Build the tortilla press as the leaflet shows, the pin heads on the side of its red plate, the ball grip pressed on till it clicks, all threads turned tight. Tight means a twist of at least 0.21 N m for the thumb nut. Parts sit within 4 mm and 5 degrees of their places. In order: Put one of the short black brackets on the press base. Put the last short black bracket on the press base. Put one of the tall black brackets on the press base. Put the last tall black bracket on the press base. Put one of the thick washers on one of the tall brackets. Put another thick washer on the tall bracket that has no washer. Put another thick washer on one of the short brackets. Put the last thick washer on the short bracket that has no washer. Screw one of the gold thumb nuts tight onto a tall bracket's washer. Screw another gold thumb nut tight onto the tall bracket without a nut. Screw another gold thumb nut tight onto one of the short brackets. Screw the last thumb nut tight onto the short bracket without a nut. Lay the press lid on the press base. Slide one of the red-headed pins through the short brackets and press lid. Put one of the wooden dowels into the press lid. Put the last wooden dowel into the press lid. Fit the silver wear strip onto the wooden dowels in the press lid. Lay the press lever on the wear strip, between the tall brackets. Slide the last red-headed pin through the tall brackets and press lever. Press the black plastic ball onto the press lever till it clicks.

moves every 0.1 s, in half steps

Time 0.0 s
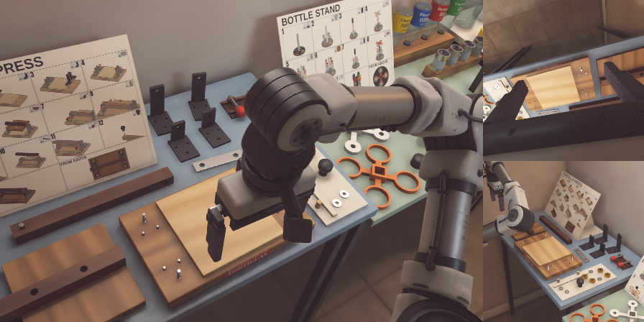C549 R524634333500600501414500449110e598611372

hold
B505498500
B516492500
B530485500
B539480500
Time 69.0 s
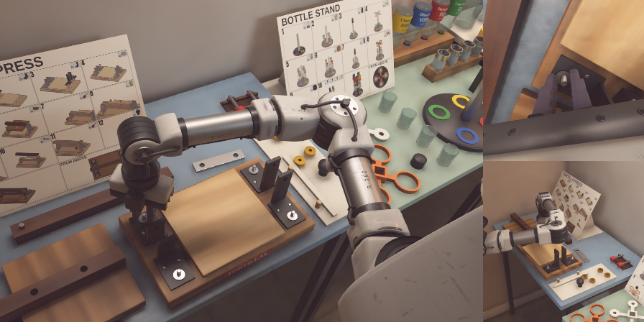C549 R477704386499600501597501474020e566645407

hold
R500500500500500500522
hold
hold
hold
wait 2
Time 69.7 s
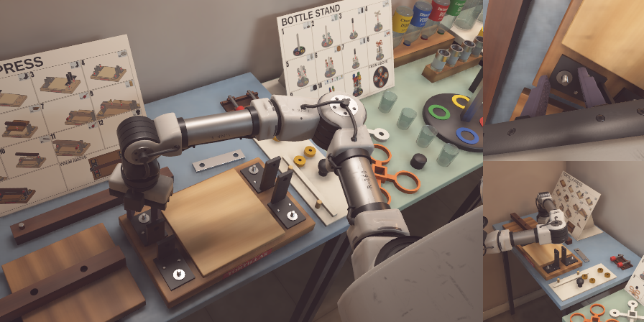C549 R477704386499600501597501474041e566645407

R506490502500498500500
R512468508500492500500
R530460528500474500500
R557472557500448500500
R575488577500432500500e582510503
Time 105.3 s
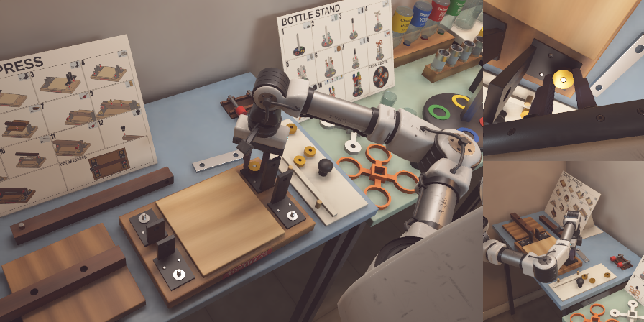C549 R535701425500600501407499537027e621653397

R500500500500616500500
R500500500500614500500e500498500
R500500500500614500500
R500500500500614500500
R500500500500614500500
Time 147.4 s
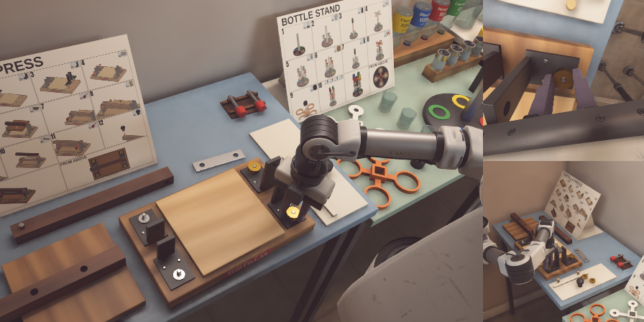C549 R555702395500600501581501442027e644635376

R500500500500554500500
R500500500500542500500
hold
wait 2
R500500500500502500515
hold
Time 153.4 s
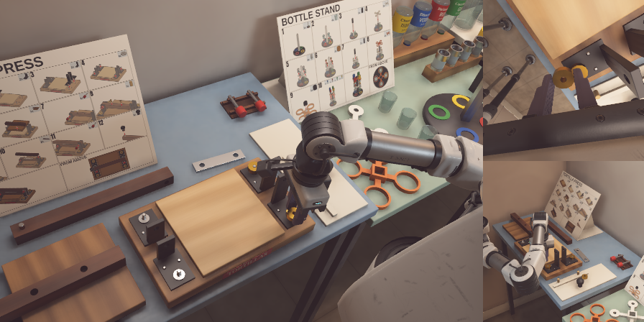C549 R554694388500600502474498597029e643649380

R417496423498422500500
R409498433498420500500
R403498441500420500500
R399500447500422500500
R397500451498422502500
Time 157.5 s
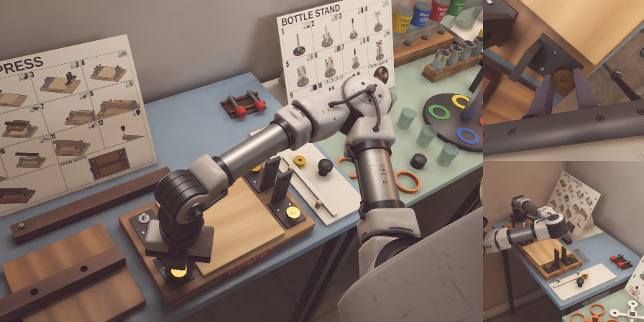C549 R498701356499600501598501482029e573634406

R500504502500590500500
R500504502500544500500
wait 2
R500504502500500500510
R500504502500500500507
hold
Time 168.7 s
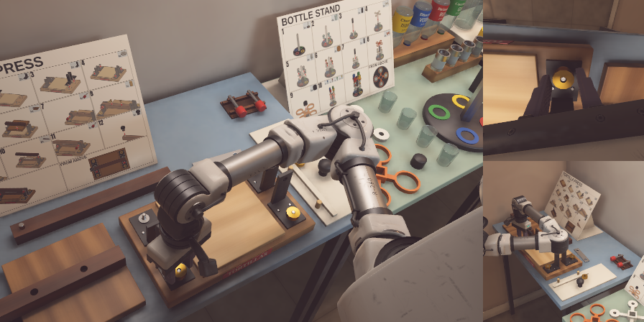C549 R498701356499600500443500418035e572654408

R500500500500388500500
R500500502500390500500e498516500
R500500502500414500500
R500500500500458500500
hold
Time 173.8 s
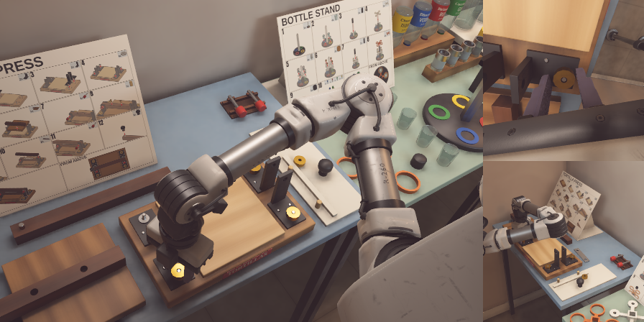C549 R498701356499600501583501445036e573633405

hold
R502500500500474500500
R502500500500430500500
R500500500500400500500
R500500500500390500500e500526506
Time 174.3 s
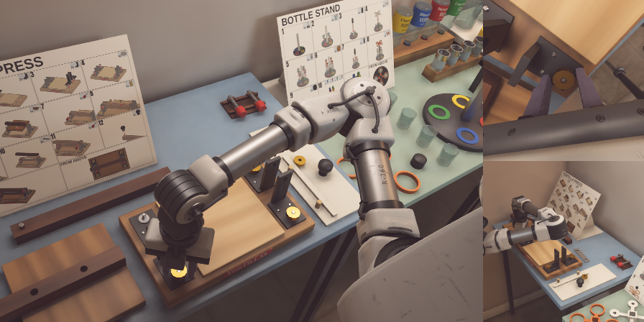C549 R498701356500600501600501497036e573635406

R500500500500388500500
R500500500500388500500
R500500500500388500500
R500500500500388500500e498528504
R500502500500388500500
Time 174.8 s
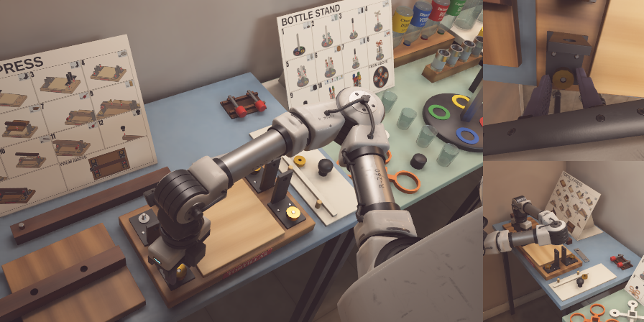C549 R498701356500600500551500586036e573642407

R500502500500390500500
R500500500500390502500
R500498500500388500500
R500500500500388500500
R500500500500388500500e500520502
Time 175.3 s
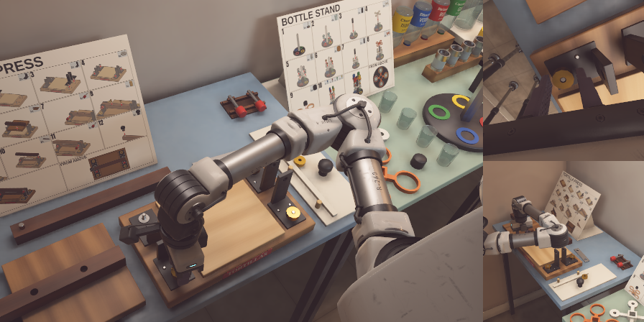C549 R498701356499600500450499587036e573646408

R500500500500390500500
R500500500500390500500
R500500500500388500500
R500500500500388500500
R500500500500388500500e500520502
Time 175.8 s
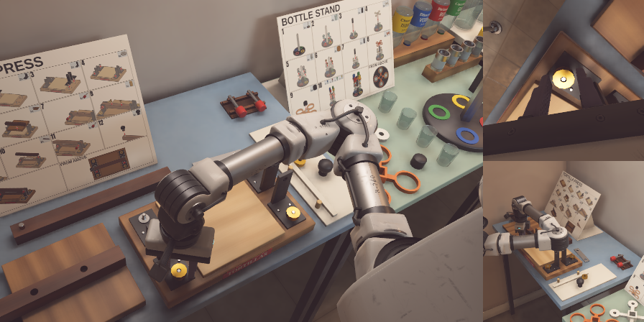C549 R498701356499600500401499510036e572650408

R500500500500388500500
R500502500500390500500
R500500500500390500500
R500500500500388500500
R500500500500388500500e498516500
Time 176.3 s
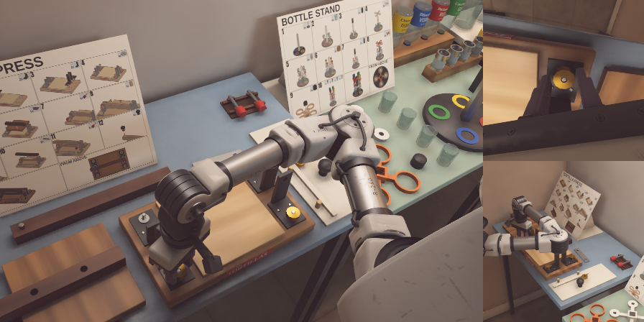C549 R498701356499600500451500413036e572654408

R498500500500388500500
R498500500502388500500
R500500500502414500500
R502500500500460500500
hold
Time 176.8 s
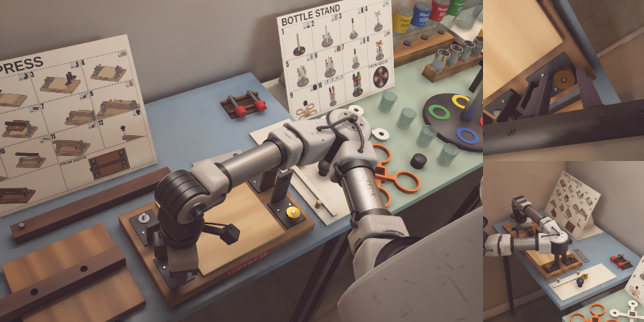C549 R498701356499600501520501402036e572656408

R500500500
R500500500500500500500
hold
R500500500
R500500500500500500485
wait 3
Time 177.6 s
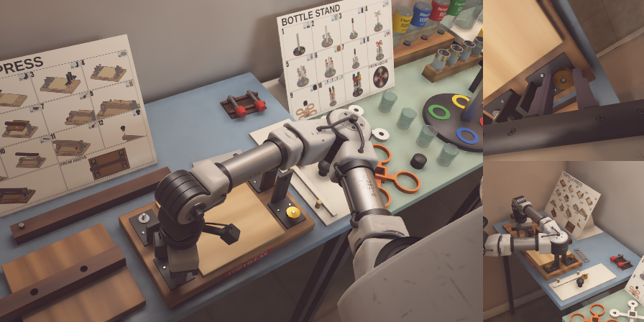C549 R498701356499600500520501402027e572656408

hold
hold
R500500500500526500500
R500500500500570500490
R500500502500602500500e502496500
R500500502500610500500
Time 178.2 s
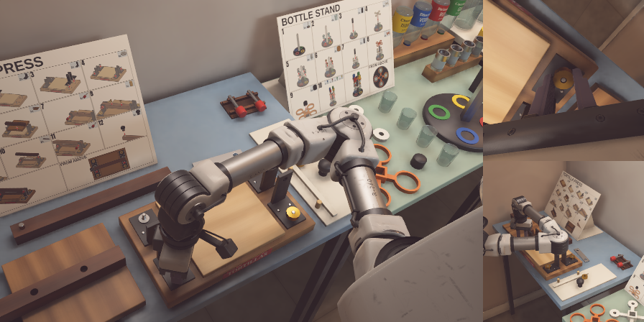C549 R498701356499600500486500401027e572655408

R500500502500612500500
R500500502500612500500
R500500502500612500500
R500500502500612500500
R500500502500610500500e502492500
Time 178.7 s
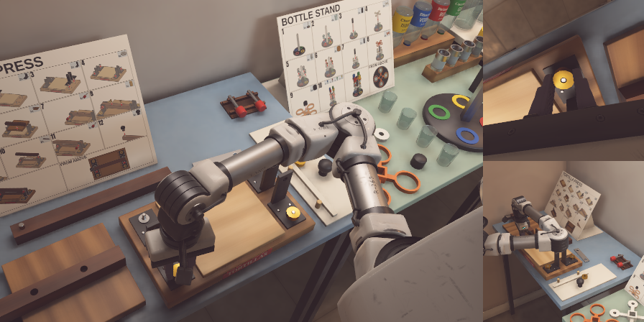C549 R498701356499600501403499474027e572652408

R500500502500610500500
R500500502500612500500
R500500502500612500500
R500500502500612500500
R500500502500612500500e502492500
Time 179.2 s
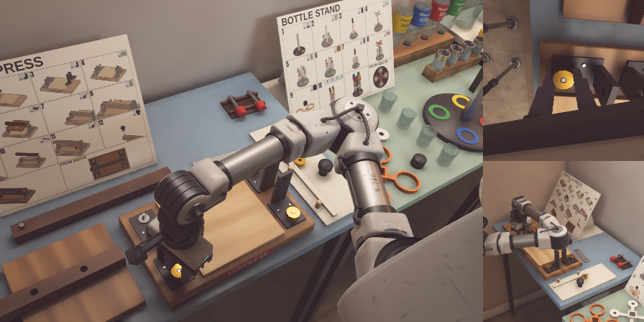C549 R498702356499600500430499571027e572648408

R500500502500612500500
R500500502500612500500
R500500502500612500500
R500500502500610500500
R500500500500610500500
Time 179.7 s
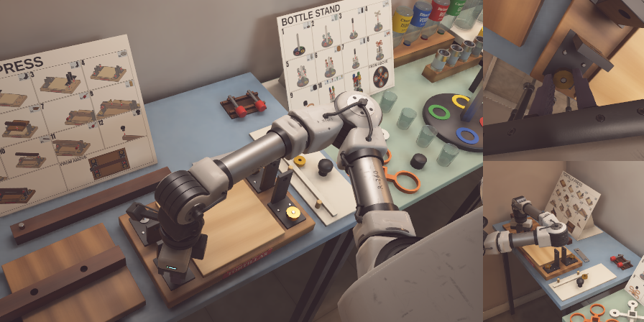C549 R498702356499600501517500599027e573644407

R500500500500612500500
R500500500500612500500
R500500500500612500500e502484498
R500500500500612500500
R500500500500612500500
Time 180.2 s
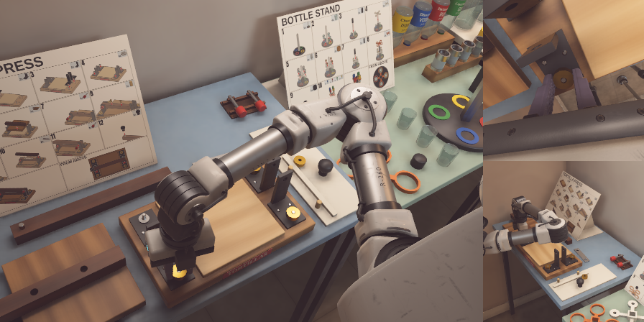C549 R498702356499600501597500523027e573639407

R500500500500610500500
R500500500500610500500
R500500500500586500500e502488498
R500500500500542500500
hold
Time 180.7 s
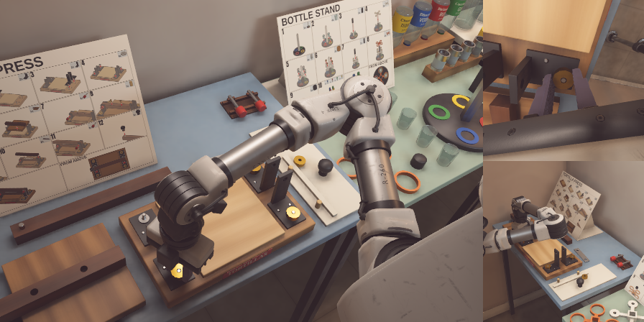C549 R498702356500600501584501446027e573634406

hold
R500500500500500500510
R500500500500500500509
hold
hold
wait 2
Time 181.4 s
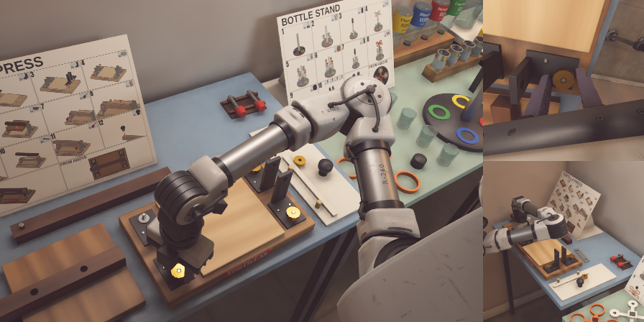C549 R498702356499600501584501445036e573634406

R500500500500492500500
R500500500500454500500
R498500500500412500500
R498500500500392500500
R500500500500388500500
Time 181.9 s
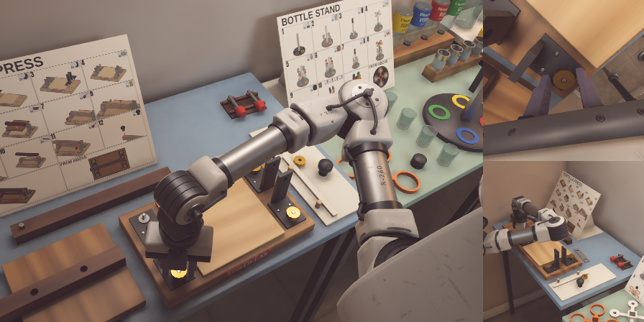C549 R498702356499600501600500508036e573637406

R500500500500388500500e500528506
R500500500500388500500
R500500500500388500500
R500500500500390500500
R500500500500390500500
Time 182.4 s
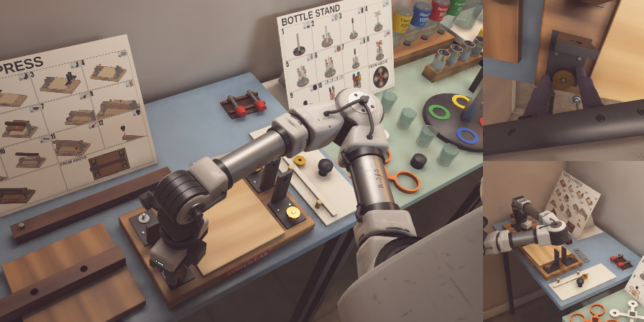C549 R498702356499600501551500586036e573642407

R500500498500388500500e496526502
R500500498500388500500
R500500500500388500500
R500500500500388500500
R500500500500390500500
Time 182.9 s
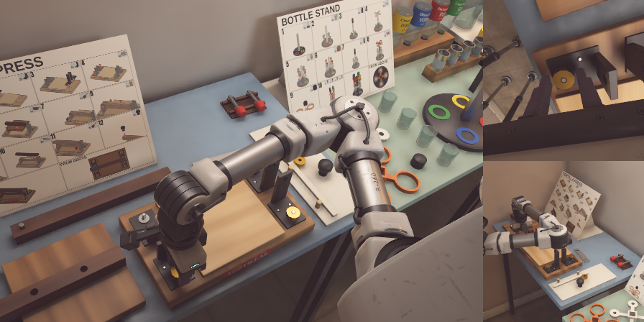C549 R498702356499600501450499587036e572647408

R500500500500390500500
R500500500500388500500e500522502
R500500500500388500500
R500500500500388500500
R500500500500388500500
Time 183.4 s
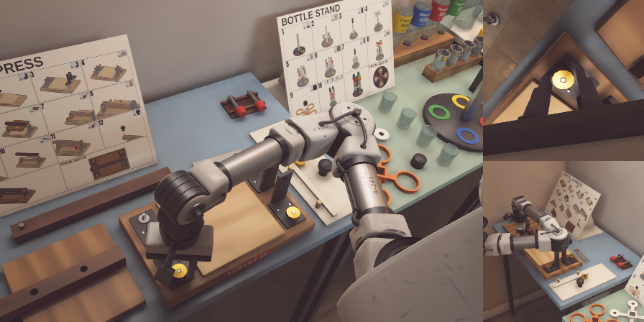C549 R498702356499600501401499488036e572652408

R500502500500390500500
R500502502500390500500
R500500502500388500500e498512500
R500500500500388500500
R500500500500390500500
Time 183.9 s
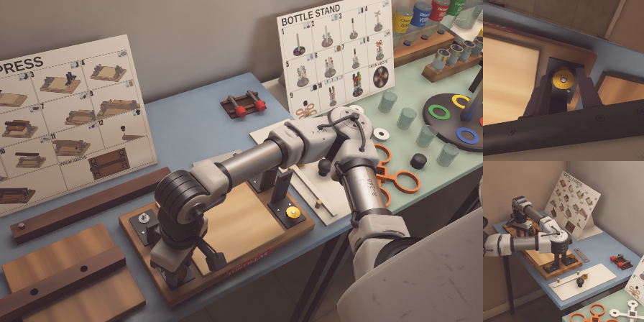C549 R498702356499600500461500408036e572655408

R500500500502390500500e496514500
R500500500502396500500
R500500500500434500500
hold
R500500500
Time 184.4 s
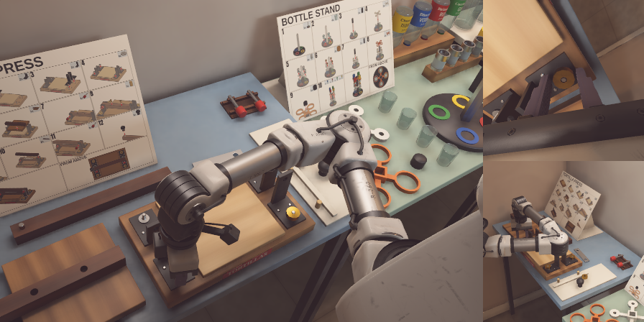C549 R498702356499600501520501402036e571657408

hold
R500500500500500500464
hold
hold
hold
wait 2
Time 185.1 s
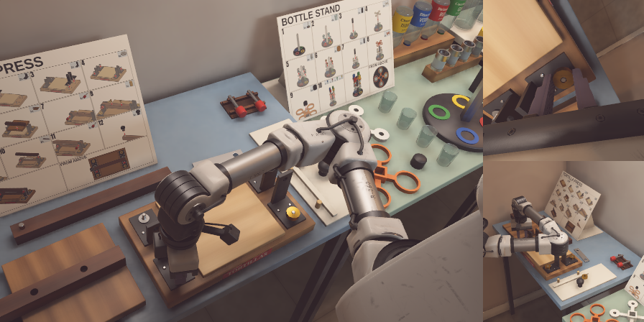C549 R498702356499600500520501402027e571657408

R500500500500508500500
R500500500500548500500
R500500500500592500500
R500500500500610500500
R500500500500614500500
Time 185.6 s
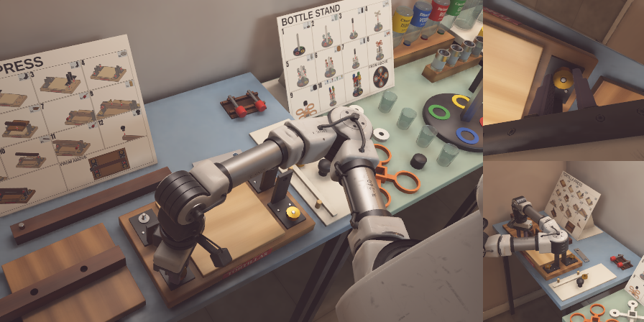C549 R498702356499600501464500407027e572655408

R500500500500614500500
R500500500500614500500e500492500
R500500500500614500500
R500500500500614500500
R500500500500614500500
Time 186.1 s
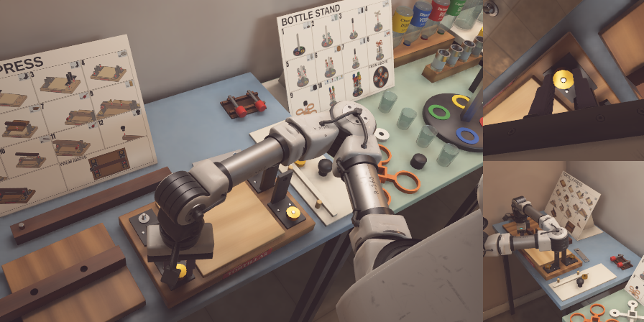C549 R498702356499600501400499499027e572651408

R500500500500614500500
R500500500500614500500
R500500500500614500500
R500500500500614500500
R500500500500614500500
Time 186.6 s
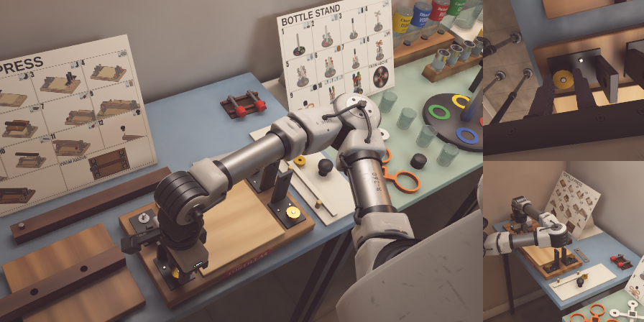C549 R498702356500600501452499587027e573646407

R500500500500614500500
R500500500500614500500e502486498
R500500500500616502500
R500500500500616502500
R500500500500614500500
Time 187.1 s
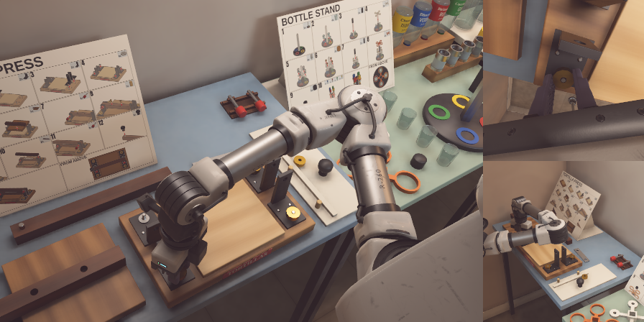C549 R498702356499600501555500583027e573640407

R500500500500614500500
R500500500500614500500
R500500502500610500500e502480496
R500500502500594500500
R500500502500574500500
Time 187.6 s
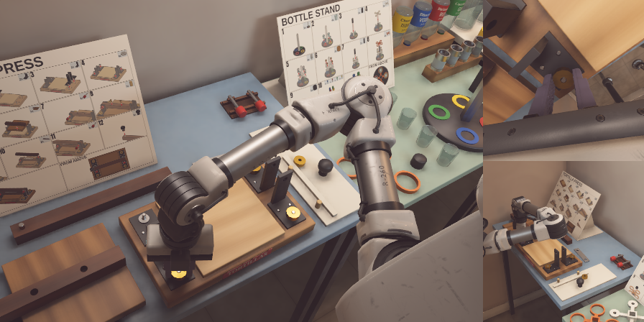C549 R498702356499600501600501502027e573634405

R500500500500566500500
R500500500500562500500
R500500502500538500500
R500500502500514500500
hold
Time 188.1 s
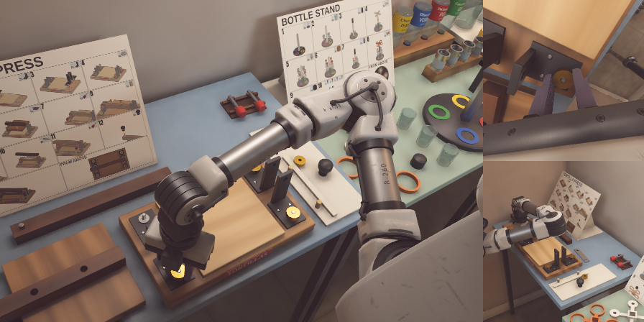C549 R498702356499600501595501468027e573631404

hold
R500500500500502500515
hold
hold
hold
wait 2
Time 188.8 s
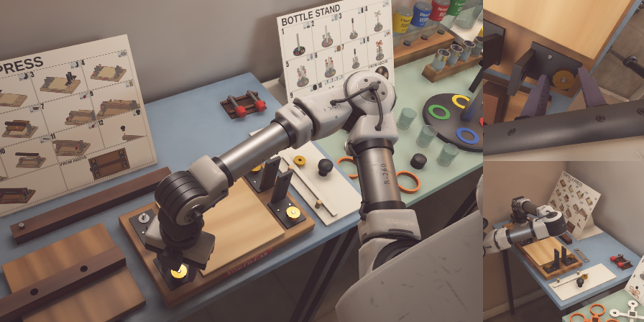C549 R498702356499600501595501467042e573631404

R500484500
R502456502
R510428514500484500500e530482496
R526406532500458500500e552490497
R545414557500438500500e576504497
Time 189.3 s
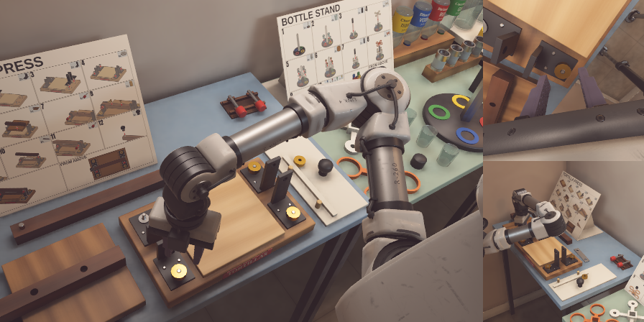C549 R499690358499600501597501476042e580627403

R563440579500428500500e596530499
R573468593500424498500e602552499
R579488599500424498500e606542487
R581498601500426498500e608526475
R581500603502426500500e604502461
